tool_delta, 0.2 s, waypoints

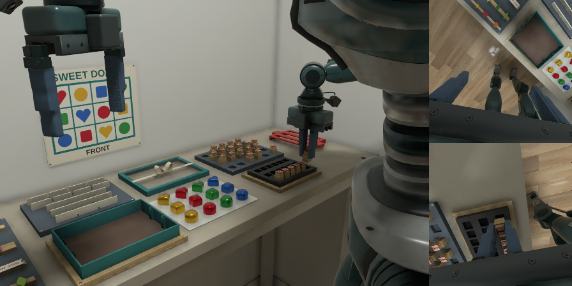R 246 336 913, 0 100 0, 66 0 -75, 17. L -156 103 431, 0 100 0, 34 0 94, 110. Base. Camera 398, 0 32 95, 100 1 0

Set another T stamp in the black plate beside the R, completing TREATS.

R499499510500500500483 L500500500 B500500500
